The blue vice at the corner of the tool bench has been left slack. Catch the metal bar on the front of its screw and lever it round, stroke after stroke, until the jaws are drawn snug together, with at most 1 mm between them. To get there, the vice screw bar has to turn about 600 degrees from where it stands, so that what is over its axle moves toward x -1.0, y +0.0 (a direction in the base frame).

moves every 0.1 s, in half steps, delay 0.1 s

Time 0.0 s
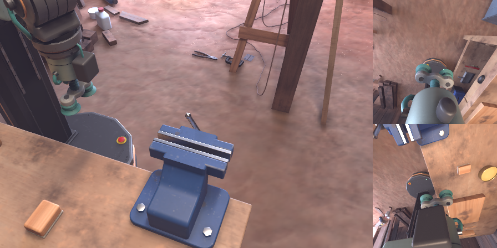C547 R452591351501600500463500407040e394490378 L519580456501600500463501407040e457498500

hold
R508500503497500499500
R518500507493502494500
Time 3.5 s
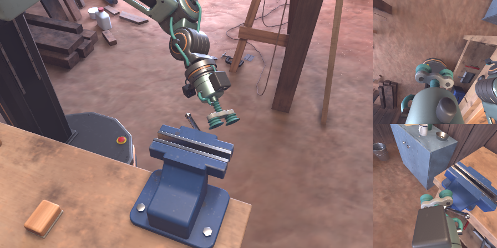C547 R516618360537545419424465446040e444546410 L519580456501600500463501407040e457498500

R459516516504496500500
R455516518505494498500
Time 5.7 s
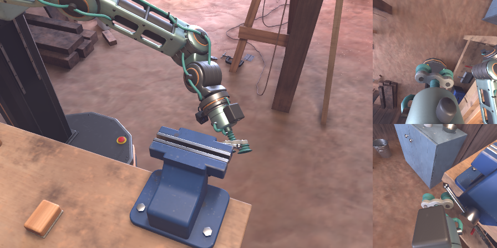C547 R526634356539546420425466444040e444570409 L520580456501600500463501407040e457498500

R475438502496504502500
R464446507
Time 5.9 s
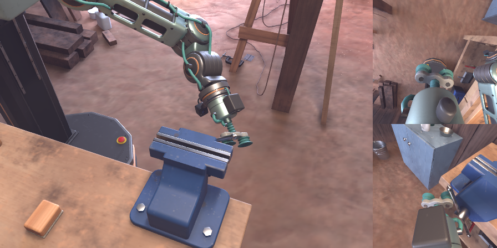C547 R524628356537545419424465446040e445565410 L520580456501600500463501407040e457498500

R452456510
R442466513
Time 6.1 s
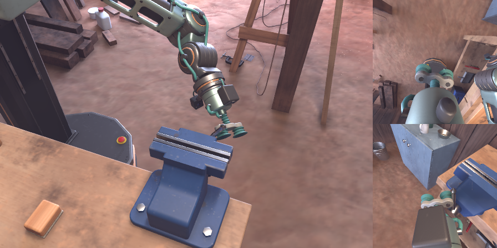C547 R521623358537544418424465446040e445556409 L520581456500600500463501407040e457498500

R436480513503496501500
R432494510504494500500
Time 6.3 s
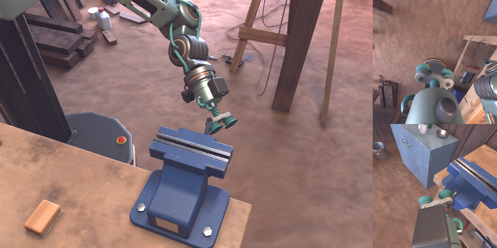C547 R515621361538545419424465446040e444548409 L520581456500600500463500407040e457498500

R432512508506492499500
R433530508508492499500
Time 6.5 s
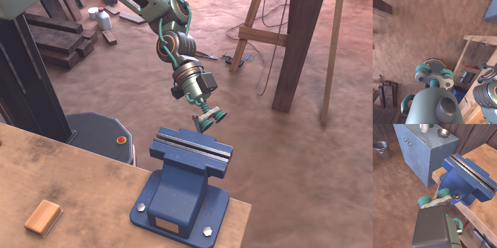C547 R510621363541545421426466442040e443542407 L520581456500600500463500407040e457498500

R443542505508492499500
R452550501508492499500
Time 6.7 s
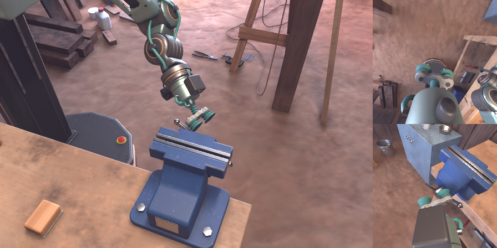C547 R505625365544547423427469439040e442539406 L520581456500600500463500407040e457498500

R469556499506490499500
R488562497506490499500
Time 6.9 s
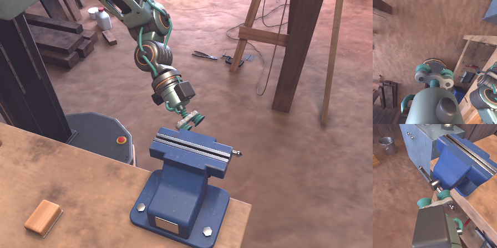C547 R499631365547549426429471436040e442541403 L519580456501600500463501407040e457498500

R507562497506492499500
R522556495504494498500
